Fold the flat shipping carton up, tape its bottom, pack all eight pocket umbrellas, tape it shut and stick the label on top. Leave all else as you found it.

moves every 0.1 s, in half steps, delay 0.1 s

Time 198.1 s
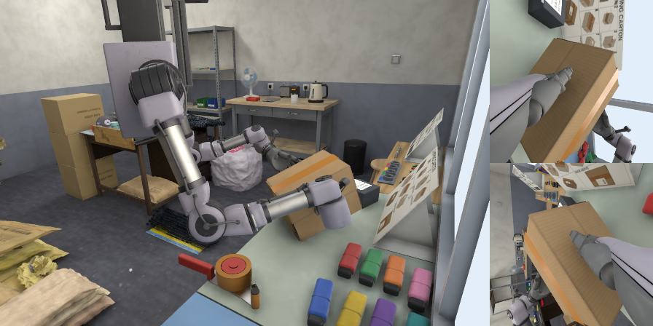C520 R551603472456482588562565544030t556604574i530643597m505654601r480645598l456622585e473596409 L537603526503481402425435510030t555396574i530357597m505346601r480355598l456378586e435602560

R478480497512498468500 L477480493506502466500
R478480497512498468500 L478480491506502466500
R476482496511498470500 L480482491506502466500
R478484497509498471500 L480482491505502470500
R486488499507498481500 L487488495503502480500
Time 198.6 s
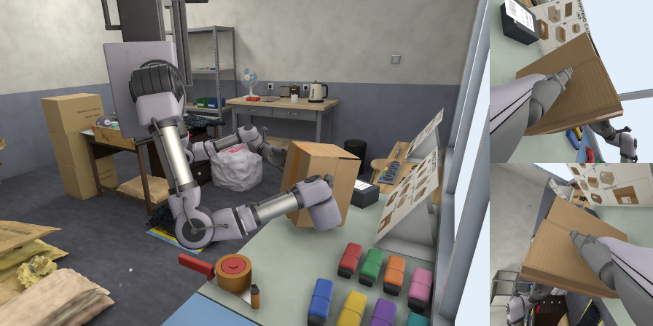C520 R545598470452489587578541548030t556604574i530643597m505654601r480645598l456622585e466596403 L531598524498489401409459506030t555396574i530357597m505346602r480355598l456378586e427602562

Lm500504504
L500498498m500504504
hold
hold
Lm500503503
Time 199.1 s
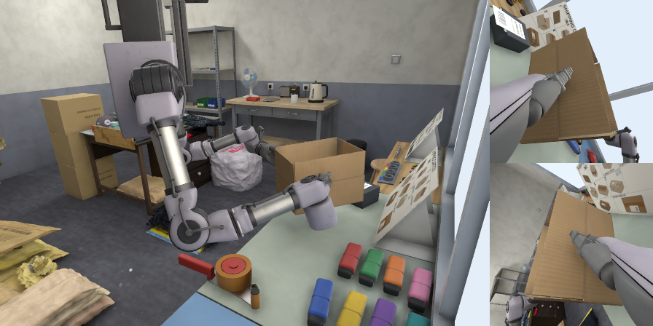C520 R543597470451491587581533549030t556604574i530643597m505654601r480645598l456622585e465596401 L529597524498491400406467505029t555396574i530357597m505347603r480355598l456378586e425602562

hold
Rm500496503
hold
Rm500495504 Lm500503504
Rm500494505
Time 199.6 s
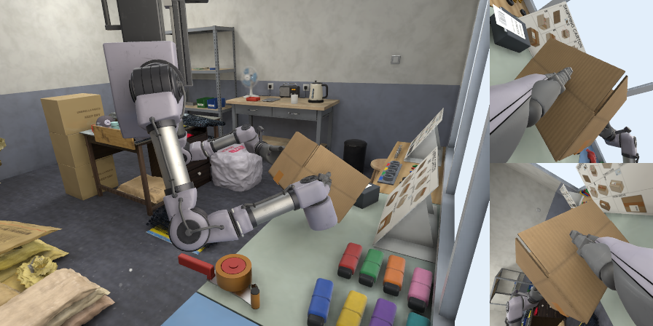C520 R543597470452491587581533549029t556604574i530643597m505653601r480645598l456622585e465596401 L529597524498491400406467505029t555396574i530357597m505348602r480355598l456378586e425602562

Rm500495505 Lm500503503
Rm500496504
Rm500498503 Lm500503503
Lm500503504
hold
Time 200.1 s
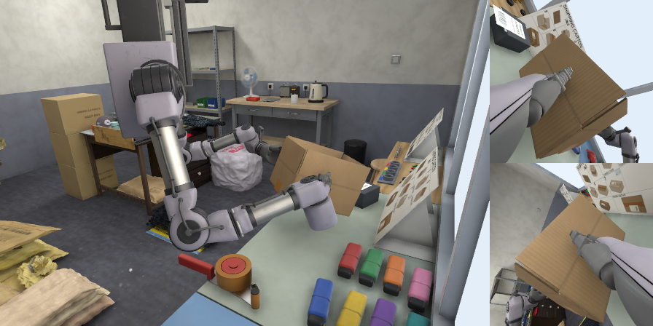C520 R543597470452491587581533549028t556604574i530643597m505651603r480645598l456622585e465596401 L529597524498491400406467505029t555396574i530357597m505347602r480355598l456378586e425602562

Rm500496505 Lm500503504
hold
Lm500503503
Rm500498503 Lm500504504
hold
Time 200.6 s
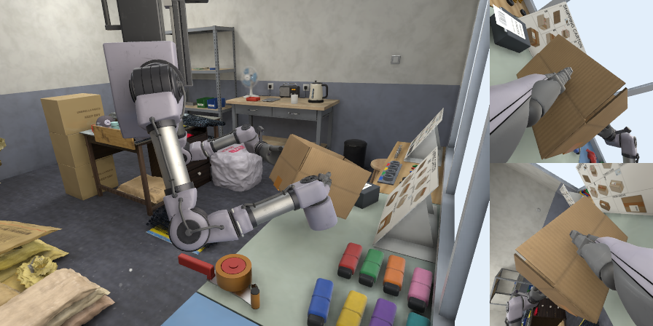C520 R543597470452491587581533549029t556604574i530643597m505652603r480645598l456622585e465596401 L529597524498491400406467505030t555396574i530357597m505346601r480355598l456378586e425602562

Rm500499502
Rm500498502
Rm500496504
Rm500493507 Lm500503504
Rm500499501
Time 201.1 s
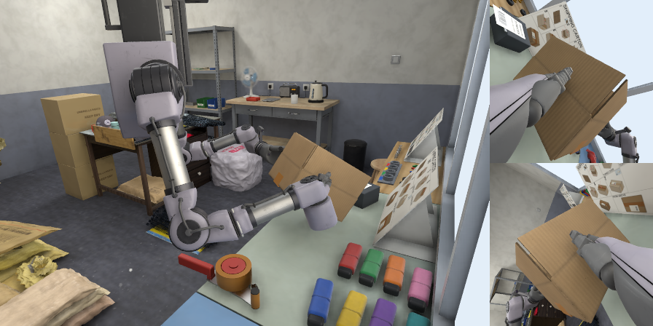C520 R543597470452491587581533549029t556604574i530643597m505652604r480645598l456622585e465596401 L529597524498491400406467505030t555396574i530357597m505346601r480355598l456378586e425602562

Rm500501498
Rm500502496 Lm500506507
Rm500501497
Rm500501497
Rm500501497
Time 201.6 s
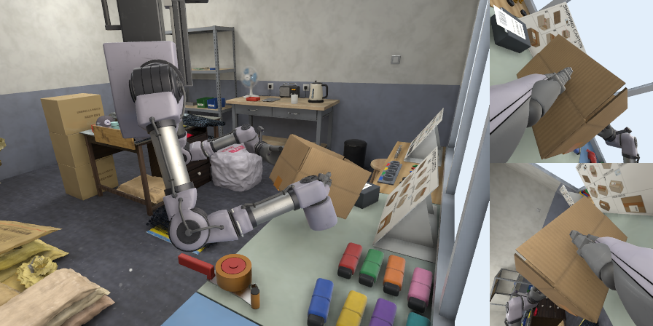C520 R543597470452491587581533548028t556604574i530643597m505651605r480645598l456622585e464596401 L529597524498491400406467505030t555396574i530357597m505346601r480355598l456378586e425602562

Rm500501497 Lm500505505
Rm500501496
R500506502501496504500m500501496 L499506494497504503500m500504503
R499524494499496512500m500500497 L501524486495504511500m500503503
R499542485498498518500m500499499 L501542480494504517500
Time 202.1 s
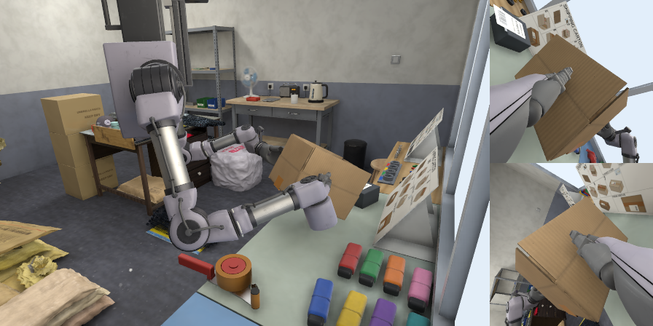C520 R543597470451491587581533549030t556604574i530643597m505655599r480645598l456622585e465596401 L529598524498491400406466505029t555396574i530357597m505348604r480355598l456378586e425602562

R500550482495498521500m500498501 L501550478493502519500m500503503
R502552484495498521500m500497503 L502550482493502521500m500502502
R504546491495498519500m500497504 L505546489495502519500
R507540497496498518500m500497505 L508540494496502518500m500500501
R508540500496498518500m500498505 L509538498496502516500m500501501
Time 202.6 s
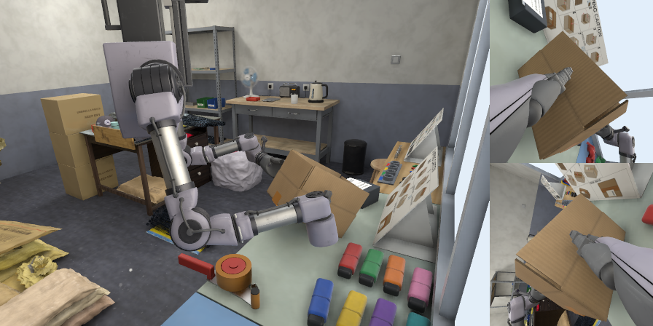C520 R543609466453486587573549547030t556604574i530643597m505655597r480645598l456622585e465596402 L530609519499485401413451508029t555396574i530357597m505349604r480355598l456378586e427603554

R508538502498498516500m500497506 L508536500494502515500m500501502
R509538506498498516500 L510538500494502515500m500502502
R510532500496498516500m500495506 L507532506497500514500
R511512480m500497504 L501512523498500508500
R510488465499498506500m500496504 L494486535499502506500
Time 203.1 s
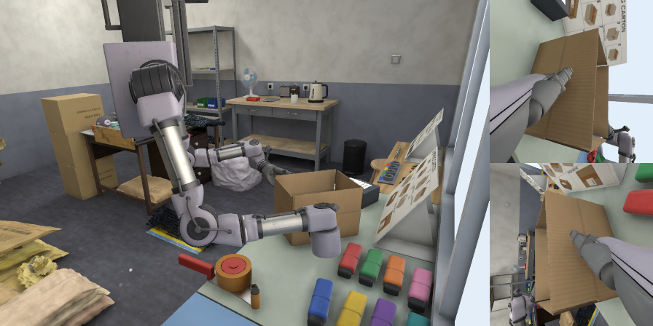C520 R546619465456482588565561546030t556604574i530643597m505655600r480645598l456622585e469597406 L532619520502482402421439510029t555396574i530357597m505347602r480355598l456378586e430603553

R510458467497500512500m500500501 L492456533498502510500m500499499
R507430477496500518500m500501500 L494430525494500517500m500498498
R506416483495500521500m500501499 L498416516493500521500
R507410487494500523500 L501410515494500523500
R507410489494500523500m500502498 L501408513494500523500
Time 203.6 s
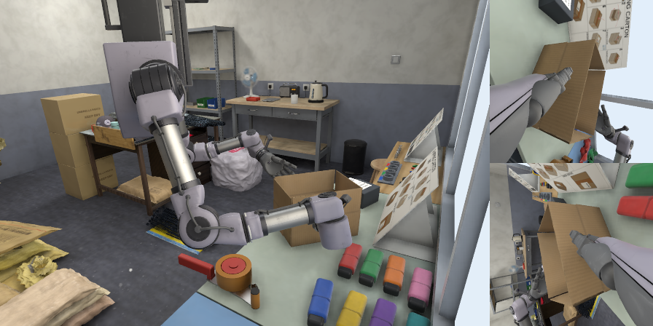C520 R548606458458479588557570544030t556604574i530643597m505654602r480645598l456622585e471593397 L531606527504479402429430512029t555396574i530357597m505347602r480355598l456378586e429601563

R506420491495500519500m500503497 L500420510493500519500
R503454495497500512500 L499456506495502511500
Rm500502497 L500486502
hold
Rm500499500
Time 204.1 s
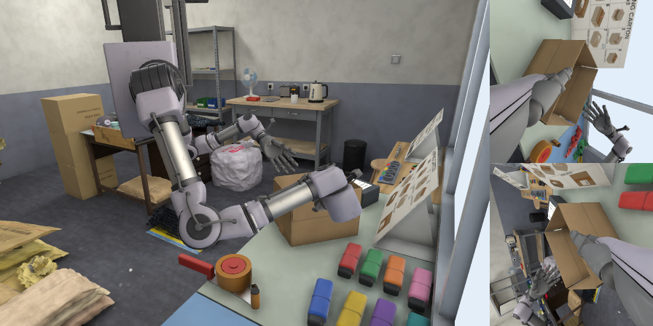C520 R549591457461477589547579541030t556604574i530643597m505654602r480645598l456622585e473589391 L531591529506477403440421515029t555396574i530357597m505347602r480355598l456378586e431599571

R501492504501500504500m500499501 L505492495499500504500
R508462520498500516500 L521462482496500516500
R515442542494502525500 L539442464493502523500
R519454566492502527500 L554454445492502527500
R516484580494500525500 L554482437494500525500
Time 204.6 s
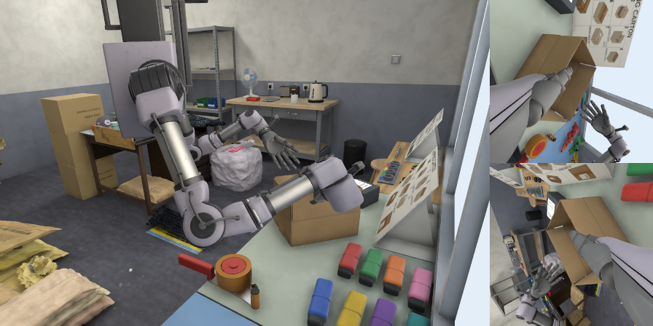C520 R550586460463475589540582540030t556604574i530643597m505654602r480645598l456622585e476589393 L533586527508475403446418517029t555396574i530357597m505347602r480355598l456378586e438600566

R510512570495500519500 L542512442495500519500
R505532548497500512500 L526532459497500512500
R501544523 L510544482501500506500
R500544500 L500544502
R506532475 L494530525
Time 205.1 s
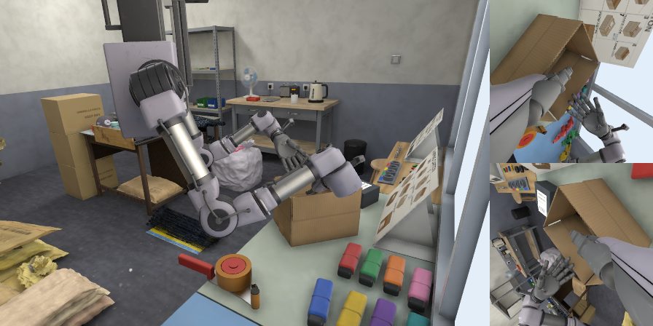C520 R554587476468472591526590536030t556604574i530643597m505654602r480643599l456622585e481594411 L545587514512472405461410521029t555396574i530357597m505347602r480355598l456378586e450601547

R509528455r500504496 L488520544l500499498
R509526445m500503496l499503496 L483518554r500497496l500498497
R504516449r499509491l499504496 L481508547500500498500r500496495l499497496
R492480465499500496500m500506494r499511489l499506494 L477470529501500494500r499494494l499497497
R480442479502500490500m500508491r499510489l498507492 L474432514503500488500r499492492l499498498
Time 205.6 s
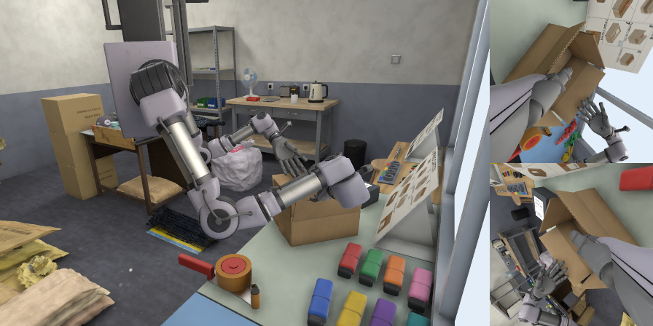C520 R556590467468473591526590536026t556604574i530643597m505647608r481637606l457618590e481591404 L543591522512472405461410521029t555396574i530357597m505347602r480360602l456380587e446601558

R479418483503500488500r499508491l499503497 L476416505503500488500r499494492l500498498
R483422486502500490500m500501499l500500499 L481422502503500488500l500499500
R491454494501500494500r500499501l500498502 L488454499r500499499
R496486499t499500500 L494486501r500499499l500501501
Rm500499501r500497503
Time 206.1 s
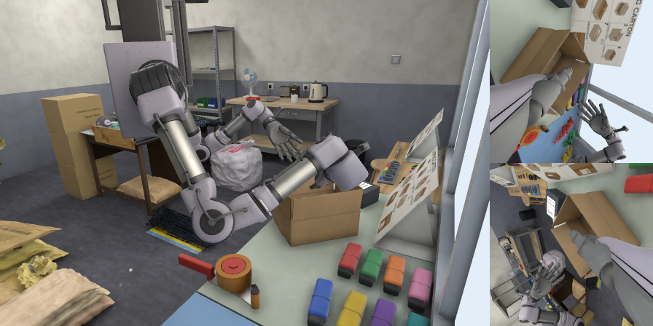C520 R552574463466474591533587537030t556604574i530643597m505654601r480647595l456622585e480587393 L538574524510474404454413519029t555396574i530357597m505347602r480354597l456377585e445599566

hold
Rt501500500
Rt515488507i499494507m500496504r500499501
Rt523462524i498483516m500486512r501493508l500498503
Rt509432541i497474521m500471519r502482516l501496506
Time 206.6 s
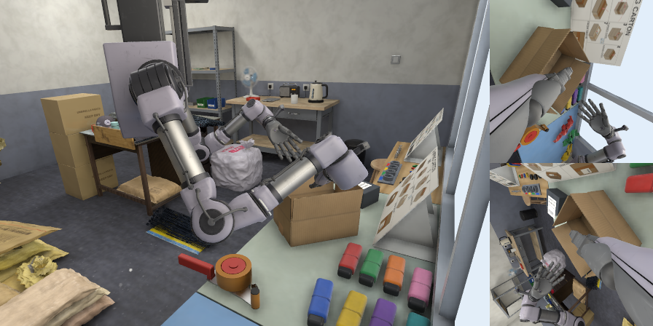C520 R552574463466474590533587537030t559602575i530642598m505653603r480644598l456622585e480587393 L537574524510474404454413519029t555396574i530357597m505347602r480353595l456378585e444599566

Rt471412544i497474518m500466516r503473519l503488512
Rt441418527m500472511r503472515l504482515
Rt452450510i499487507m500481505r502481508
Rt475474498r501489504l501493505
Rt488491497
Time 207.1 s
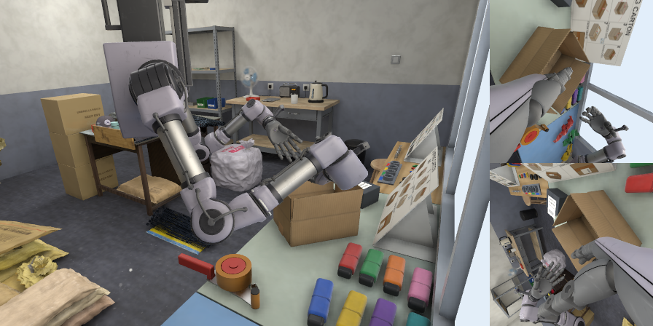C520 R552574463466474590533587537096t527497626i526611622m505612624r483611620l460602603e480587393 L537574524510474404454413519029t555396574i530357597m505347602r480353595l456378585e444599566

R500498500 L500498500
R500490500e500490500 L500490500e502490500
R500476500e500476500 L500476500e502474500
R500462500e500462500 L500462500e502462500
R500450500e502456499 L500450500e504456501
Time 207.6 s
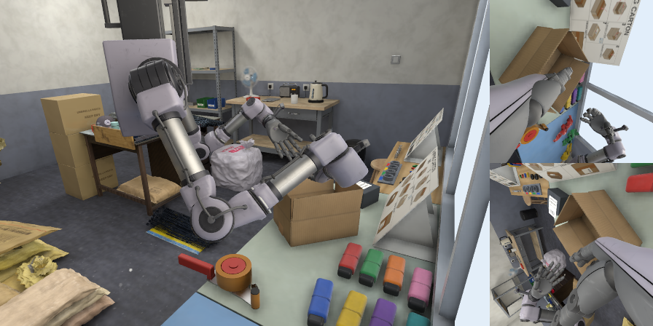C520 R552571463466474590533587537096t515488623i526604625m505607625r484606622l460602603e480585393 L537571524510473404454413519029t555396574i530357597m505347602r480353595l456378585e445597566

R500446500e503454497 L500446500e505456503
R500454500e502458499 L500454500e504458501
R500460500e500460500 L500460500e502460500
R500462500e500460500 L500462500e500460500
R500462500e500460500 L500462500e500458500
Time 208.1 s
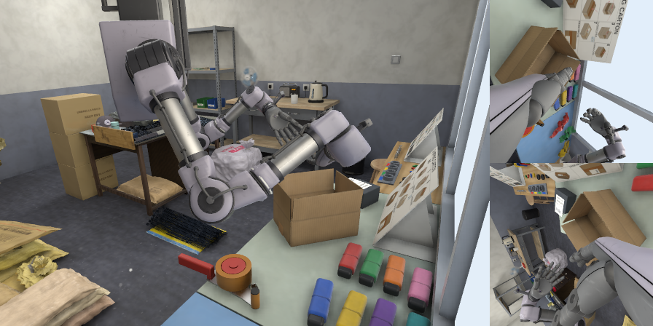C520 R552559463466474590533587537096t515488623i526604625m505607625r484606622l460602603e481573392 L537558524510474404454413519029t555396574i530357597m505347602r480353595l456378585e445586567

R500460500e500458500 L500460500e500458500
R500462500e500460502 L500462500e500458498
R500458500e500458500 L500458500e500458500
R500462500e500458502 L500462500e499458498
R500472500e497462503 L500472500e497462495
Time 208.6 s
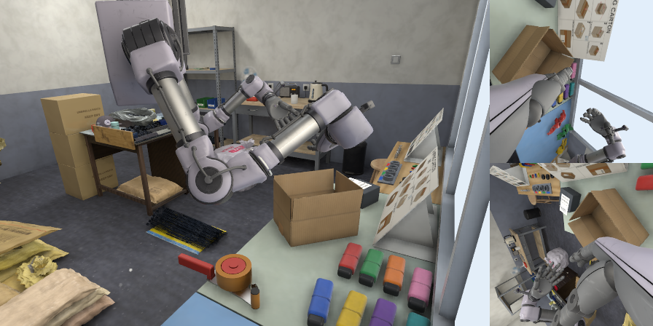C520 R552548463466474590533587537096t515488623i526604625m505607625r484606622l460602603e481562393 L537548524510474404454413519029t555396574i530357597m505347602r480353595l456378585e445575566

hold
hold
hold
hold
hold
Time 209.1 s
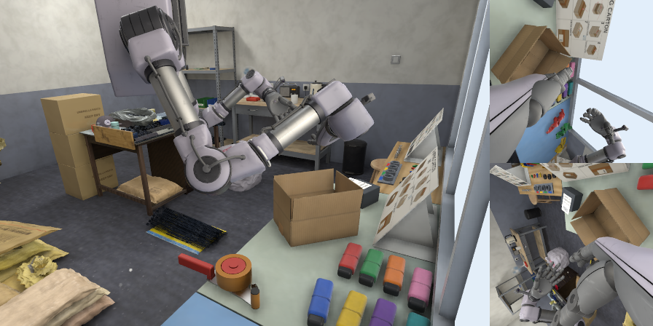C520 R552544463466474590533587537096t515488623i526604625m505607625r484606622l460602603e480558393 L537544524510474404454413519029t555396574i530357597m505347602r480353595l456378585e444570566

hold
B499498505
B498494514
B496489525
B494485535
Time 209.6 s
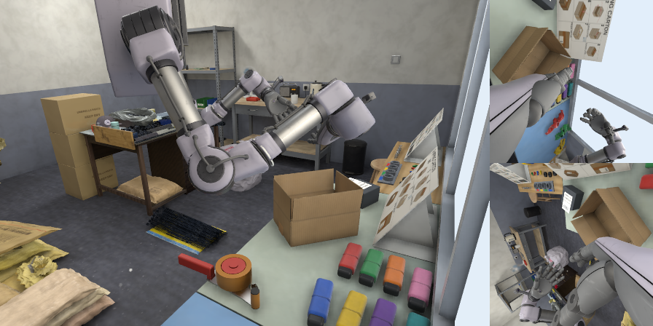C520 R552544465465474590532587538096t515488623i526604625m505607625r484606622l460602603e481558393 L537544525512474404454413518029t555396574i530357597m505347602r480353595l456378585e443570565

B492480544
B491477552
B490473560
B489470567
B489467574
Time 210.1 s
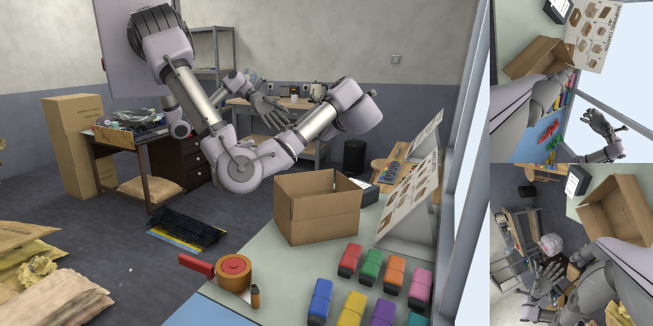C520 R552544476448474581524587544096t515488623i526604625m505607625r484606622l460602603e495558392 L525544533530474408451413509029t555396574i530357597m505347602r480353595l456378585e427570555

B488465578
B488465579
B488464582
B488464582
B487463582
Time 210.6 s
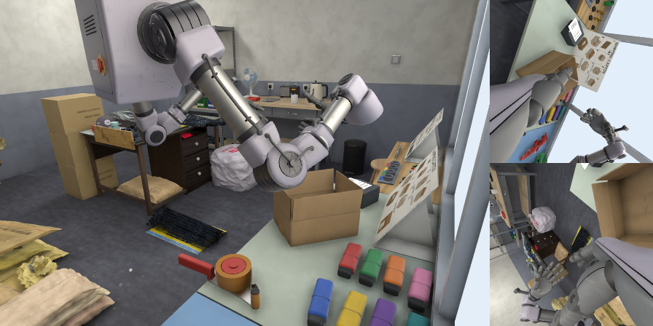C520 R548544491429473565512587548096t515488623i526604625m505607625r484606622l460602603e516558396 L507544539553474419450413496029t555396574i530357597m505347602r480353595l456378585e405570533

B488465578
B489467573
B490470568
B490472564
B491476556
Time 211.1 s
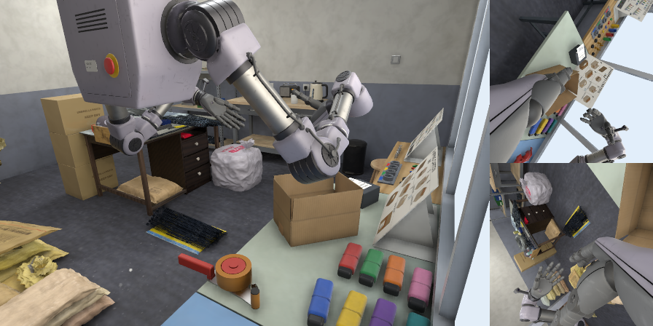C520 R539544507412474540496587550096t515488623i526604625m505607625r484606622l460602603e536558406 L485544540575474439454413481029t555396574i530357597m505347602r480353595l456378585e391570506

B492479547
B493483538
B495488528
B497492519
hold
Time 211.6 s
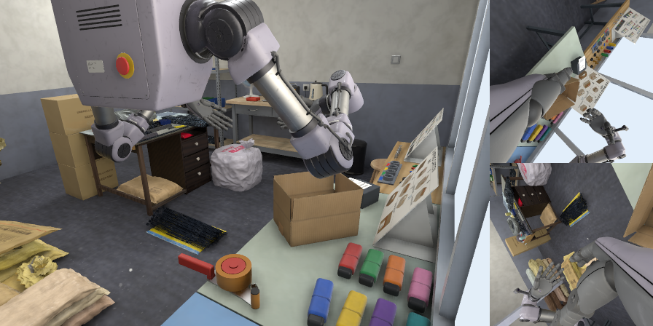C520 R532544513407474527489587548096t515488623i526604625m505607625r484606622l460602603e546558414 L475544538583474451457413474029t555396574i530357597m505347602r480353595l456378585e386570489

hold
hold
hold
hold
R498524491498498481500t500505502i500498501m500498500r500499500
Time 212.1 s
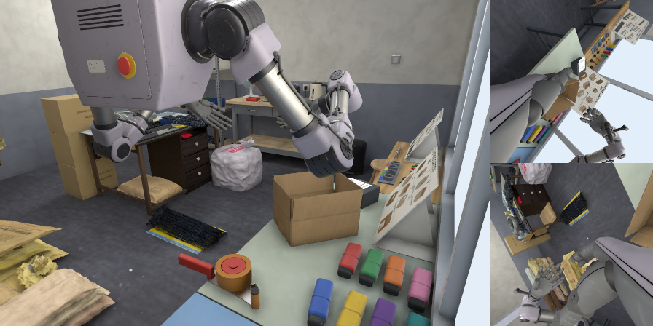C520 R532544514407474526489587548096t515488623i526604625m505607625r484606622l460602603e547558414 L475544538583474452457413474029t555396574i530357597m505347602r480353595l456378585e386570488

R496550481495496462500t500508502i499495501m500495500r500495500l501497502
R504568474489498452500t500511501i499492500m500492500r501492500l501494503
R517578471484502445500t500511500i499490500m500490500r501490500l502492504
R532584469480510444500t500510499i499490499m500489500r501490500l502492503
R543582467478518445500t500505500i499490500m500489500r501489500l502492503
